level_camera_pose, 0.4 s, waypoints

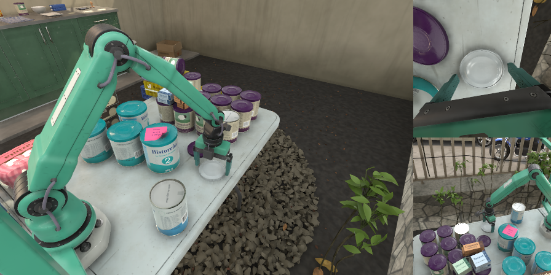R 20 575 557, 0 100 0, 91 0 -41, 110. Camera 599, 0 62 79, 100 0 0
R505644389500600500591500459110

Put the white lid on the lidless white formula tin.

R505646389500600500591500459110
